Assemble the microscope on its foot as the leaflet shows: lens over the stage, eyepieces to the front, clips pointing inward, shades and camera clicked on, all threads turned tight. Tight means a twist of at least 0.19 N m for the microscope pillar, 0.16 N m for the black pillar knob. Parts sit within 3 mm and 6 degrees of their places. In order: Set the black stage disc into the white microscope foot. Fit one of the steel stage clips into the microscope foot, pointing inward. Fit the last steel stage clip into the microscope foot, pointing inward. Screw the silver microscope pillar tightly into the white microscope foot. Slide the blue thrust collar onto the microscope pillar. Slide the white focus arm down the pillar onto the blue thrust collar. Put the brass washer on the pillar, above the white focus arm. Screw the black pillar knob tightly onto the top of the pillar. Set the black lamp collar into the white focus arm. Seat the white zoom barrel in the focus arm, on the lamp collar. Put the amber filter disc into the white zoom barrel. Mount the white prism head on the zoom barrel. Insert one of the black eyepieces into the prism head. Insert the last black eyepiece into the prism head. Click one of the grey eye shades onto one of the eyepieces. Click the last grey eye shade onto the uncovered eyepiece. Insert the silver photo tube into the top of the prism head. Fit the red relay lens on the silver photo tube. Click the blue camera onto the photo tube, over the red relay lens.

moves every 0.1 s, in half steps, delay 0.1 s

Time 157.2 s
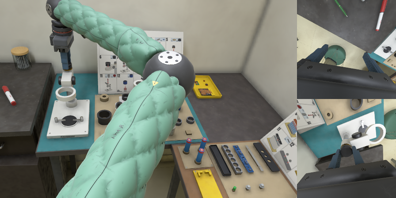C536 R435619459500600499489499401035e520566365 L357609402500600500590500543110e249589347

hold
R499498496500502500500
R499498496500500500500
hold
R499498496500500500510
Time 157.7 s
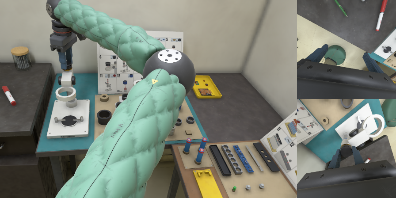C536 R435619459500600499479499402035e520565365 L357609402500600500590500543110e249589347

hold
hold
hold
R501496498500490500500
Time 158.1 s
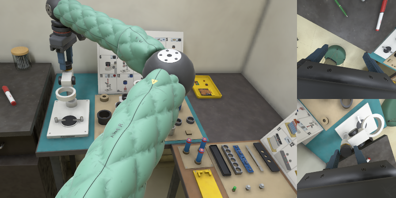C536 R434619459500600499479499402045e520565365 L357609402500600500590500543110e249589347

R501496498500454502500
R501496498500416502500e486520510
R503498495500398500500
R503498495500394500500e486520510
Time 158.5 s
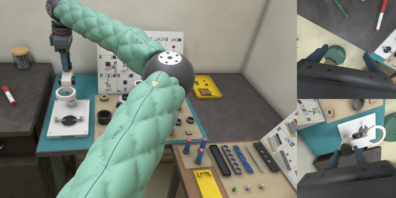C536 R434619459500600499532499405045e520568365 L357609402500600500590500543110e249589347

R501498496500394500500
R501496498502396500500e486518510
R503498497500394500500
R503496495500396500500e486518510
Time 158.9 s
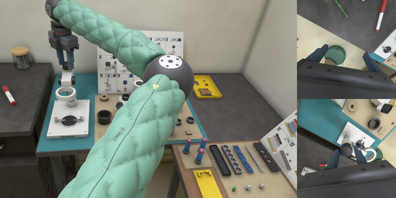C536 R434619459500600500586500449045e521569365 L357609402500600500590500543110e249589347

R503498495500396500500
R503496497500394500500e487516507
R503498497500394500500
R503496497500396500500e487516507
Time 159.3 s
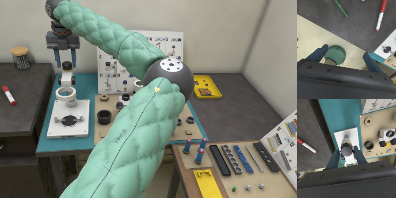C536 R435619458501600500593499536045e521572365 L357609402500600500590500543110e249589347

R504498499500396500500
R502496500502396500500e487514507
R501498498502394500500
R503496497500392500500e487514507
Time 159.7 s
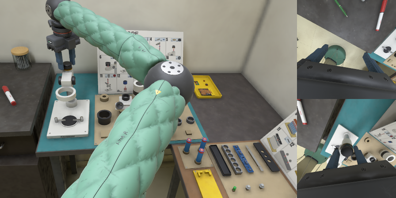C536 R435619459500600501539499592045e522573366 L357609402500600500590500543110e249589347

R504498499500394500500
R502496500500398500500e485514508
R502498500500396500500
R502496500500392500500e483510508
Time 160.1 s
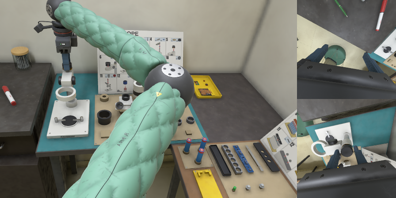C536 R435619459500600501460499592045e522575366 L357609402500600500590500543110e249589347

R501498498502396500500
R500496498502396500500
R501498498500396500500e482514511
R501498498500394500500
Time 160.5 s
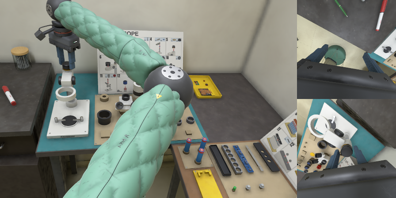C536 R435619459500600500406499535045e521576366 L357609402500600500590500543110e249589347

R500496498500394500500e483512508
R500496498500402500500
R501496498502442500500
R501498498500482500500
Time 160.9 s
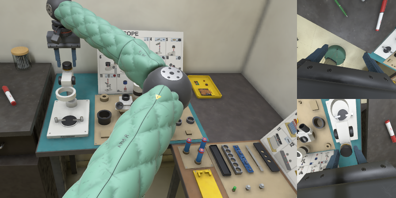C536 R435619459500600501405500470045e521577366 L357609402500600500590500543110e249589347

hold
R501496498500500500484
hold
hold
